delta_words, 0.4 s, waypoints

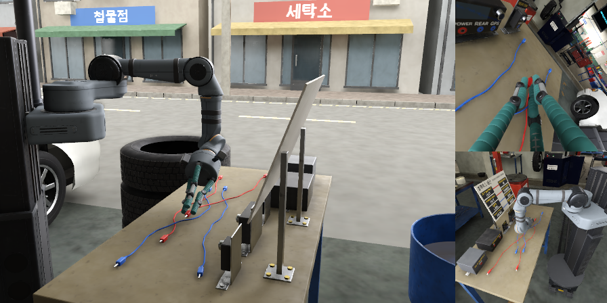R -102 399 1024, -18 42 -89, -10 -91 -41, 14. Base. Camera 461, 0 23 97, 100 -1 0

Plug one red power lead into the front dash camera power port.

R right 26 up 15 near 6 tipnear 1 ccw 27 close 14 B500500500
